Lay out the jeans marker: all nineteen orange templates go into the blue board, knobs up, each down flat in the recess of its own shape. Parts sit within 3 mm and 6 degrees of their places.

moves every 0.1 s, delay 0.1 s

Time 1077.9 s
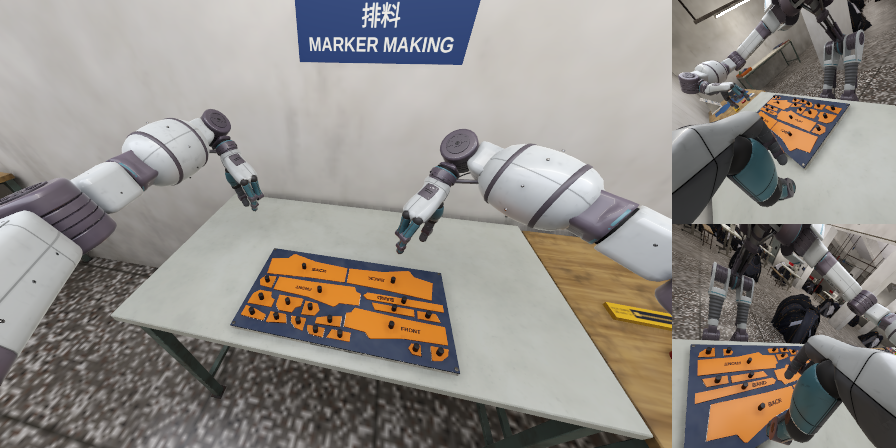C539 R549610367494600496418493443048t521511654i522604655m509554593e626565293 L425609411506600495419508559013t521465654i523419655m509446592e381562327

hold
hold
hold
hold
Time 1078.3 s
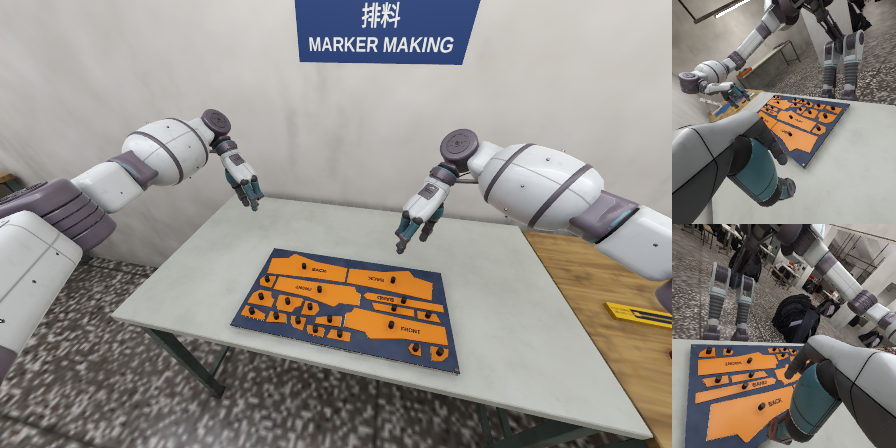C539 R549610367494600496418493443048t521511654i522604655m509554593e626565293 L425609411506600495420508559013t521465654i523419655m509446592e381562327

hold
hold
hold
hold
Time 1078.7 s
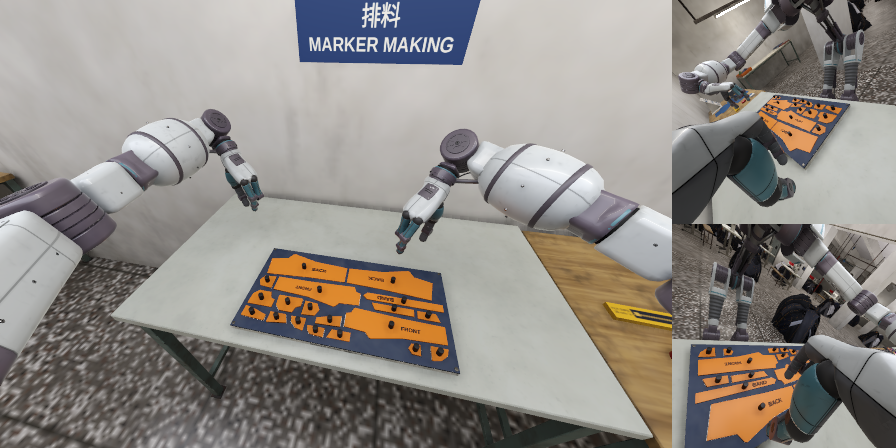C539 R549610367494600496418493443048t521511654i522604655m509554593e626565293 L425609411506600495420508559013t521465654i523419655m509446592e381562327

done
